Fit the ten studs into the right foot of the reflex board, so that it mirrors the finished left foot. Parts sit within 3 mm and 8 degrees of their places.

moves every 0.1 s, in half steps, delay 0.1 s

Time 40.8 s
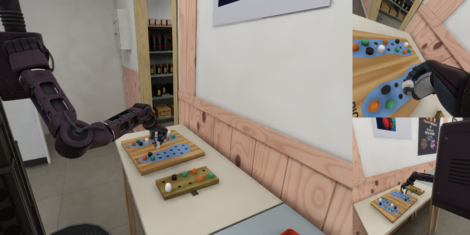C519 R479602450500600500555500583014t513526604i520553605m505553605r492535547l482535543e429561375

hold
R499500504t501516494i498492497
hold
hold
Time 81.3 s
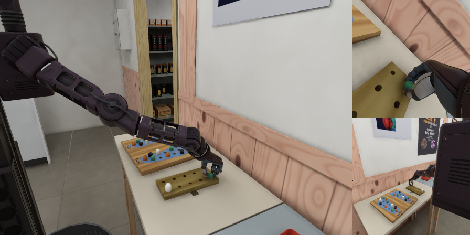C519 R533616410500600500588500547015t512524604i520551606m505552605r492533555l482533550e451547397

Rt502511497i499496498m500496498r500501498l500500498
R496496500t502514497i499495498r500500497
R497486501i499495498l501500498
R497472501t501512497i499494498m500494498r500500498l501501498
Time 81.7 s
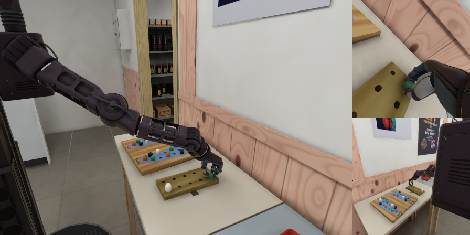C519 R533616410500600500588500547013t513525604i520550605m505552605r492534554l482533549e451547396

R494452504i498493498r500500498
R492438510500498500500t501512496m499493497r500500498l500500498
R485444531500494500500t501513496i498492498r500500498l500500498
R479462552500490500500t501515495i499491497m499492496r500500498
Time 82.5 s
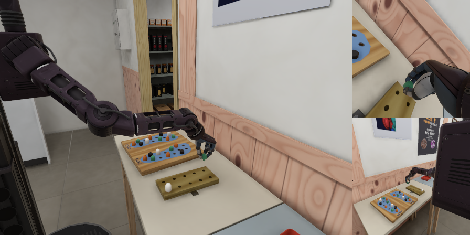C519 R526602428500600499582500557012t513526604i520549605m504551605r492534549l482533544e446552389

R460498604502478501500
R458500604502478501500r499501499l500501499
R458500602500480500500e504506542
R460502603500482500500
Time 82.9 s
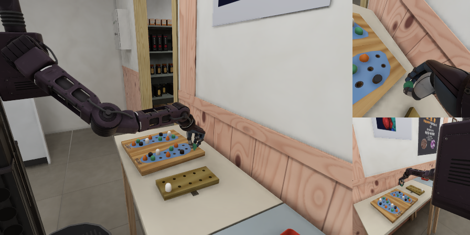C519 R519602447500600500573500568011t513526604i520549605m505552605r492535548l482535543e446554396

R463502595500484500500
R467504584500486500500
R473504567500490500500
R480504548
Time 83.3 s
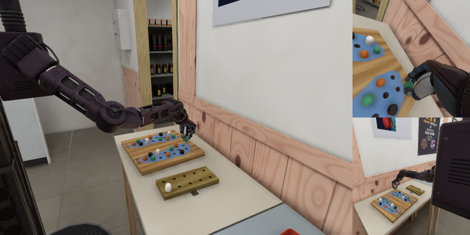C519 R511603467500600499565500576011t513526604i520549605m505552605r491535547l482535542e446555406

R485502529
R491500512
R497498503
R497498501
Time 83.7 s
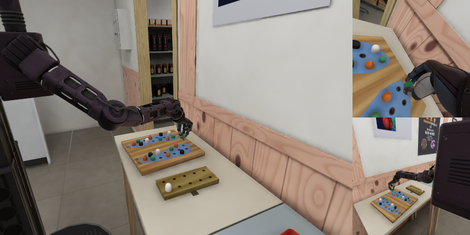C519 R508604474500600499563501577011t513526604i520549605m505552605r491535547l482535542e446556411

hold
hold
hold
R497508501t502521492i497489495m500489495r500501500
R497518503t503522491i497488495m500488495
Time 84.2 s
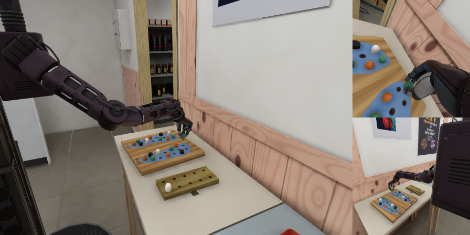C519 R508604474500600499563500577011t513526604i520549605m505552605r491535547l482535542e446556411

R497526503t503523491
R497528501
R497524501
R497520501
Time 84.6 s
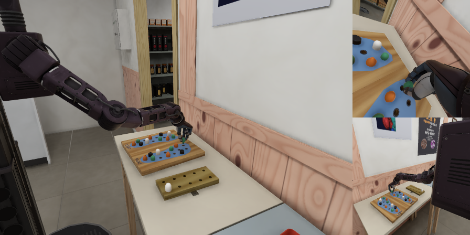C519 R508610475500600499563501577011t512526604i520548605m505551605r491536547l482535542e445556413

R497516501
R496516499
R496518499
R497526497
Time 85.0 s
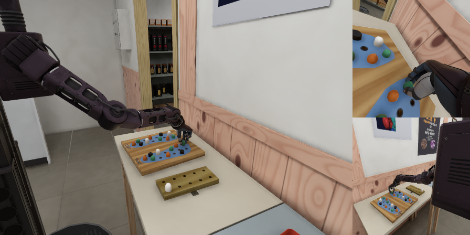C519 R508613475500600500563500577011t512526604i520548605m505551605r491536547l482535542e444557414

R497528497
R497530497
R497534497
R497538497
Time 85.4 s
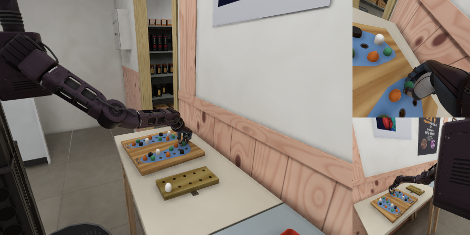C519 R508615475501600501563498577011t512526604i520548605m505551605r491536547l482535542e444557416

hold
R498538495497498503500
hold
hold
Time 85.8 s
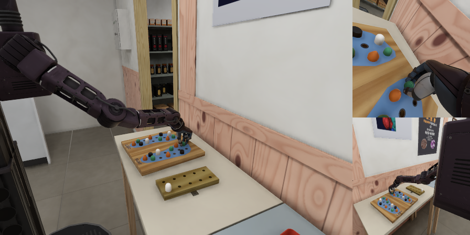C519 R508615475501600501563498578011t513526604i520548605m505551605r491536547l482535542e444556417

R497522497t502518494i498491497m500491497
R496506499t501506498i500497499m500497499
R498498499t500499500i500501500m500501500
R497494501t500497500i500503500m500503500
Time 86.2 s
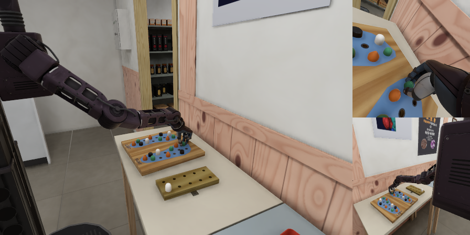C519 R509615475500600500563500578012t513525604i520548605m505551605r491536547l482535542e444557416

R496486500t500495500i500505500m500505500
R496476500t500494500i500510500m500507500r500498502l501498502
R497462497t500497500i500508500r500499503l500498505
R496452492500502500500r500498506l500499503
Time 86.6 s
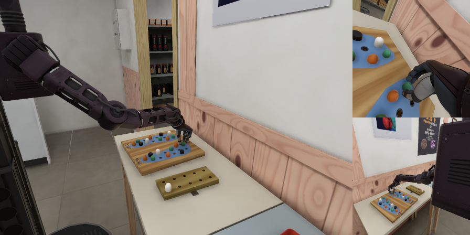C519 R508612475500600499563500578024t513520604i520556605m505557605r492535548l482534543e444557414

R494458476500504500500m501501500l500499505
R491470456500504500500r500500503
R484484432500506500500r500500502
R482494415500510500500r500500502
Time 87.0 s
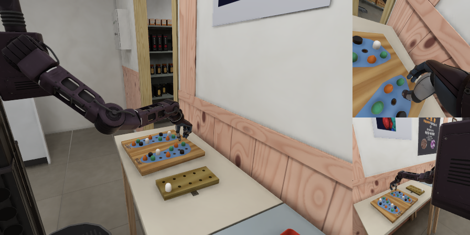C519 R507604468500600499565500576027t513519604i520559605m506559605r492534553l482532549e444557406

R479500405500512500500l500500501
R478500403500510500500
R478500403500510500500
R480498403500512500500
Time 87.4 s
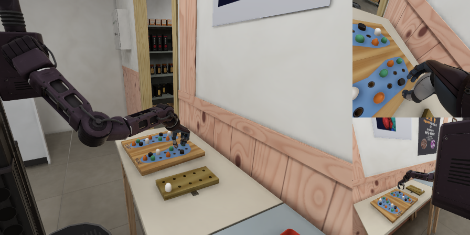C519 R503604447501600500571500571027t513519604i520559605m506559605r492534555l482532550e439559388

R481500401499512502500
R481500401499510502500
R481500401500510500500
R478500403500512500500
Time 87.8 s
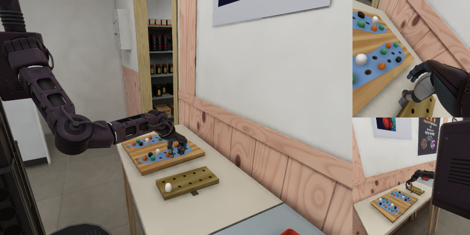C519 R500604426500600500576500565027t513519604i520559605m506559605r492534555l482532550e433555370

R478500403500512500500
R480500403500510500500
R483500413500508500500
R485500420499506502500
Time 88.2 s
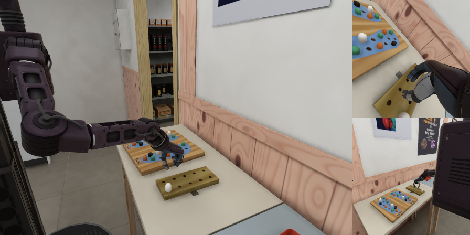C519 R495604406500600500581499559027t513519604i520559605m506559605r492534555l482532550e425546355

R487500438499504502500
R491500454498504499500
R494500476
R497500490
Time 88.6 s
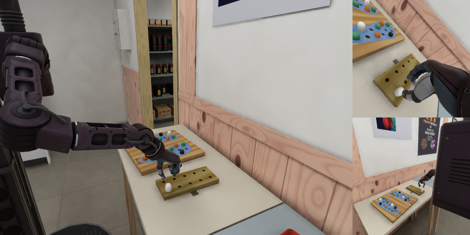C519 R493604393500600500583500556027t513519604i520559605m506559605r492534555l482532550e420539347

hold
R498500499
hold
hold
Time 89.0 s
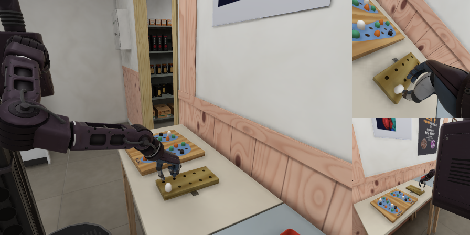C519 R493604392500600500583500556027t513519604i520559605m506559605r492534555l482532550e420538347

hold
hold
hold
R500500504
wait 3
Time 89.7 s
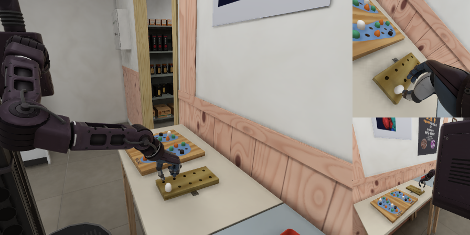C519 R493604393500600500583500556027t513519604i520559605m506559605r492534555l482532550e420538347

R497510503
R495522502
R497532503
R497536503
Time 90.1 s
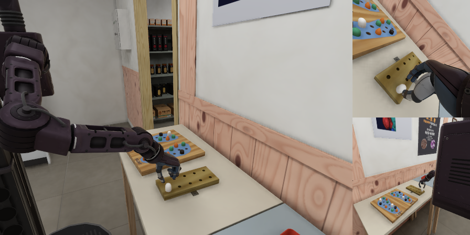C519 R493607393500600500583500556027t513519604i520559605m506559605r492534555l482532550e420540347

R499532502
R499526502t500504500i500495500m500496500
R499516502
R497508501m500496500
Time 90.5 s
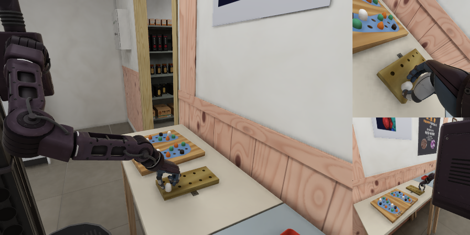C519 R493614393500600500583500556024t513521604i520557605m506558605r492534555l482532550e420544350

Rt500503500i500495500m500496500
Rt500503500i500495500m500496500
R499500502i500495500m500495500
Rt500499500i500499500m499500500
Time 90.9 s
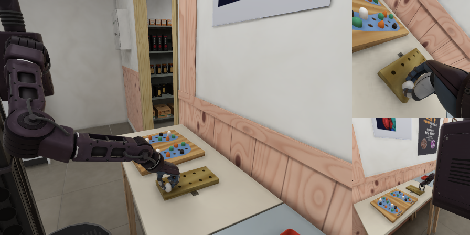C519 R493615393500600500583500556017t513523604i520552606m506554605r492534555l482532550e420545350

Rt500507499i499497499m499498499r500500499
Rt501514496i499495498m499495498r500500497l501501498
R499498502t502519494i499493497m500493497
R499488502t502517494i499492497
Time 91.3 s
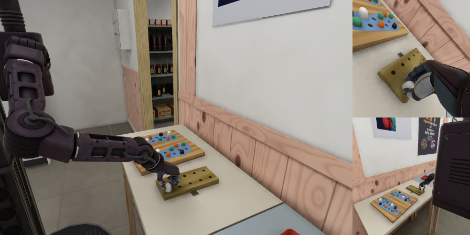C519 R493615393500600500583500556015t513525604i520551605m505553605r492534554l482533549e420545350

R499474504t502517495i498491497m500491497r500500498l501500498
R500452506m500491496r500500498
R501438513r500500498l500500498
R506446530r500500498l500500498
